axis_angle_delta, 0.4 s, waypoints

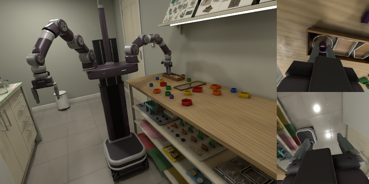R 424 -469 190, 0 0 -100, 0 -100 0, 94. L -129 666 48, 0 -1 -100, 100 5 0, 27. Base. Camera 1401 -271 478, -89 32 -33, 37 92 -10

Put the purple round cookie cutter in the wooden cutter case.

left position: 0.0 0.1 -1.2; rotation: 0.94 0.34 0.08 0.1; gripper: 2.7
base: 0.0 0.0 0.0
